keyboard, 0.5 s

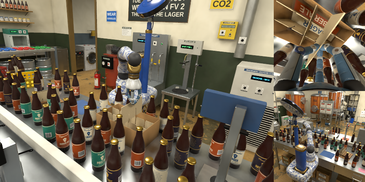R 0 404 919, 2 100 6, 81 3 -59, 0, tips 0 -8 146, 5 5 145, -6 5 145. Base. Camera 632, 2 34 94, 100 -5 0

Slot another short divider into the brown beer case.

> d2 f20 w2 k1 j1 z19
